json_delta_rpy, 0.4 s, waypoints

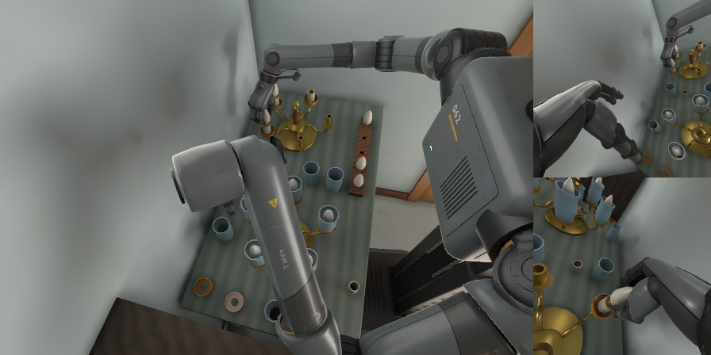R 536 -435 179, -1 -1 -100, 58 82 -2, 27, tips 16 23 124, 25 66 125, 6 65 124, -13 40 65. L 560 48 523, 0 -1 -100, -62 78 -1, 96, tips 17 13 122, 29 -106 123, 6 -107 125, -13 -40 67. Base. Camera 394 319 1018, 12 -51 -86, -99 -8 -8

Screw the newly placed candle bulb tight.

{"right": {"position": {"x": -2.1, "y": -1.2, "z": -0.1}, "rotation": {"roll": 0.1, "pitch": -0.8, "yaw": -47.2}, "grip": 0.11, "thumb": {"thumb_x": 2.0, "thumb_y": 16.1, "thumb_z": -3.9}, "index": {"index_x": -1.0, "index_y": -10.0, "index_z": -3.0}, "middle": {"middle_x": 0.0, "middle_y": -6.2, "middle_z": -1.6}, "ring": {"ring_x": 0.0, "ring_y": 0.0, "ring_z": -4.0}}, "left": {"position": {"x": -1.0, "y": -0.4, "z": 0.6}, "rotation": {"roll": 0.0, "pitch": -0.1, "yaw": 0.0}, "thumb": {"thumb_x": 0.0, "thumb_y": -0.3, "thumb_z": 0.1}, "ring": {"ring_x": 0.2, "ring_y": 0.0, "ring_z": -0.1}}}
